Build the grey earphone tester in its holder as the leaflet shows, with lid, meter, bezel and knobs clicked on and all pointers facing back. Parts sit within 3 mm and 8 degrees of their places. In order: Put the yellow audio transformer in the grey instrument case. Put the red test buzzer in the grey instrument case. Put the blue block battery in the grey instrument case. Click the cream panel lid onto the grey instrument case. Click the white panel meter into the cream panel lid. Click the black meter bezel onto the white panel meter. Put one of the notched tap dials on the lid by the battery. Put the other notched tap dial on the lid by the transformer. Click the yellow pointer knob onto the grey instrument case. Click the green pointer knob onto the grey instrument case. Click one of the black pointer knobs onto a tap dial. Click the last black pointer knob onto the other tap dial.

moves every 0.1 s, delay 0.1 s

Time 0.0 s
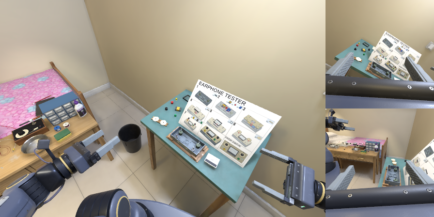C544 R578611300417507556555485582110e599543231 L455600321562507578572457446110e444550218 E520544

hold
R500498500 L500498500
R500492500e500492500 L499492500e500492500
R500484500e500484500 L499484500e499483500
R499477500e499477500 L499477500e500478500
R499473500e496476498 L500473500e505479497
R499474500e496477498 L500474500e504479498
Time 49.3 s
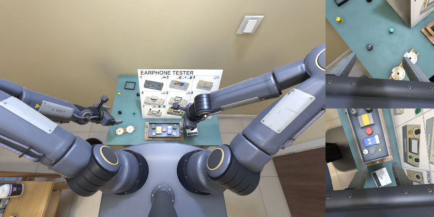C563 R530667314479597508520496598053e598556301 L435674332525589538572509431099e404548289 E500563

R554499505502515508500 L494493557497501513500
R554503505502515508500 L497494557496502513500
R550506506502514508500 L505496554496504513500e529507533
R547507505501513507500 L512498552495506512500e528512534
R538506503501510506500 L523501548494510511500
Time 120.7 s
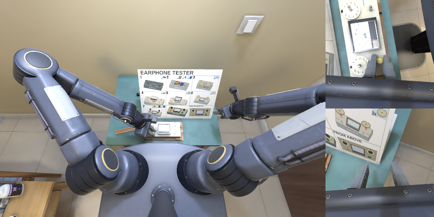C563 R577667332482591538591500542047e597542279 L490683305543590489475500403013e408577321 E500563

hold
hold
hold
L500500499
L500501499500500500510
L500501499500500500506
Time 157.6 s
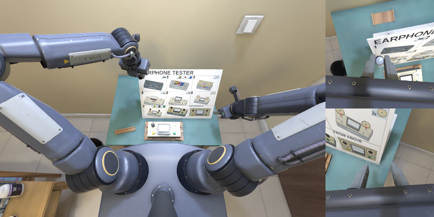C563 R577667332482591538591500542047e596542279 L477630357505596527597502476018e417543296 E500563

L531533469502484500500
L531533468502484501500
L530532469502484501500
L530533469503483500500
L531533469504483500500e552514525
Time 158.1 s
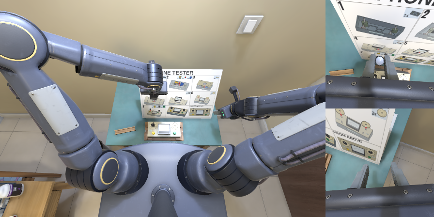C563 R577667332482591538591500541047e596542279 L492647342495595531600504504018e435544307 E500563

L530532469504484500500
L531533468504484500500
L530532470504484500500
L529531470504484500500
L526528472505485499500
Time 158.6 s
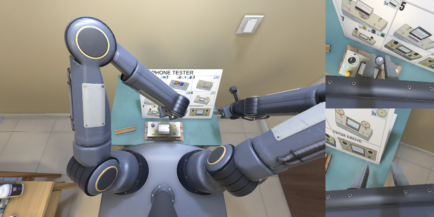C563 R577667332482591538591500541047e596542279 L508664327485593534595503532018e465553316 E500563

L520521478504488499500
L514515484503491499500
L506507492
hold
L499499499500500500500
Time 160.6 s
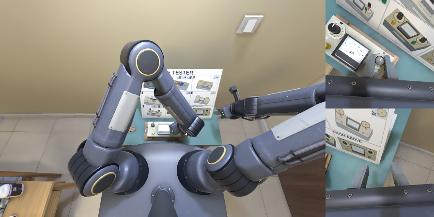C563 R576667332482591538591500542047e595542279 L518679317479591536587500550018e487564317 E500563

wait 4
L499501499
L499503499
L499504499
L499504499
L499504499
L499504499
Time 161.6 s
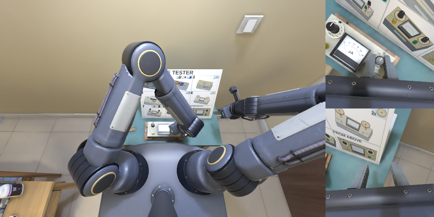C563 R576667332482591538591500542047e595542279 L518681317479591536587500550018e488565317 E500563

L499504499
L499506499
L499507499
L499508499
hold
hold
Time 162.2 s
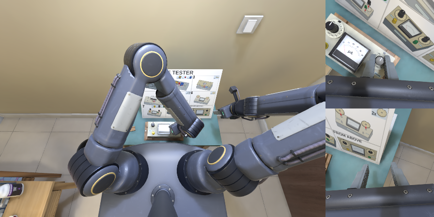C563 R577667332482591538591500542047e596542280 L518681317478590537586500550018e489566317 E500563

L499504499
L499501499
L499499499
L499498499
hold
hold
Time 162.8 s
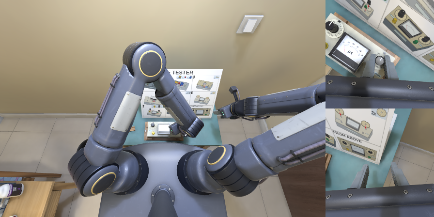C563 R576667332482591538591500542047e595542279 L518681317479591537587500550018e489565317 E500563

L499498499
hold
hold
hold
L499499499
L499500499500500500510
L499500498500500500506
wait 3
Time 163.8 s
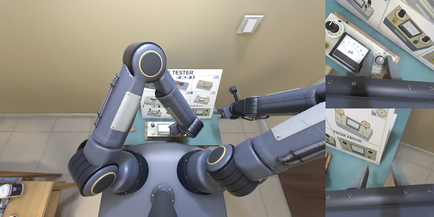C563 R576667332482591538591500542047e595542279 L518681317479591537587500550028e489565317 E500563

L499500500
hold
hold
hold
R499499499500500500540 L499490499
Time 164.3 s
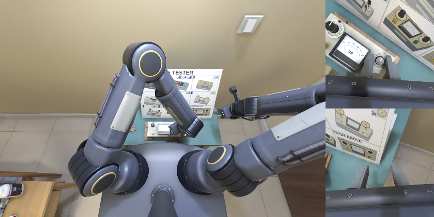C563 R576667332482591538591500542047e595542279 L518681317479591536587500550024e489565317 E500563

R499499499500500500540 L499481499
R499499499500500500540 L498475499500501500500
R499499499500500500540 L495474498499502499520e479483498
R499499499500500500540 L486474497496506497500e465480501
R499500499500500499540 L477475496493511496540e451477501
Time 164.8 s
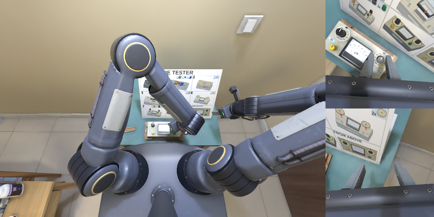C563 R576667332482591538591501542069e595542280 L516671317481591536588500548024e482559315 E500563

R499500499500500499533 L471476495492513495500
L470477494492514494540
L469476494492514493540
L470477494493514493540
L471477494494514493540
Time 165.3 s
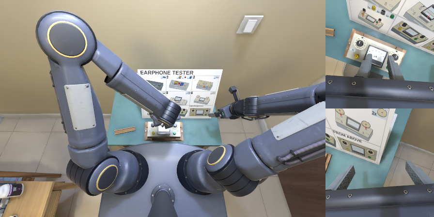C563 R577667332483591538591500542110e595542280 L502659314498597526596495526039e454547312 E500563

L473478494495514493540
L479483495496511495540
L484487497497508496539
L492493498498504498500
hold
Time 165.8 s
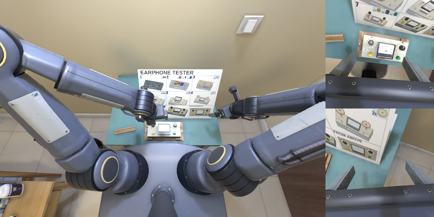C563 R577667332483591538591500542110e596542280 L491650313512598518599487508107e428540298 E500563

hold
hold
hold
hold
R500498499
hold
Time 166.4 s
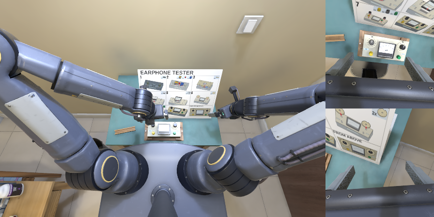C563 R577667332483591538591500542110e596542280 L491650312512598517599487508110e426540297 E500563

hold
hold
hold
hold
hold
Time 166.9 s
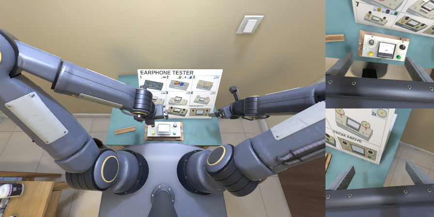C563 R577667332483591538591500542110e595541280 L491650312512598517599487508110e426540297 E500563

hold
hold
hold
hold
hold
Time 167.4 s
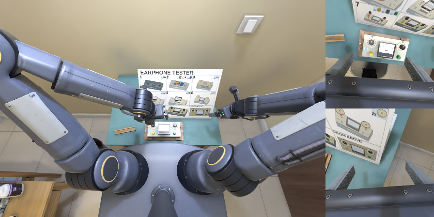C563 R577667332483591538591500542110e595541280 L491650312512598517599487508110e426540297 E500563

done
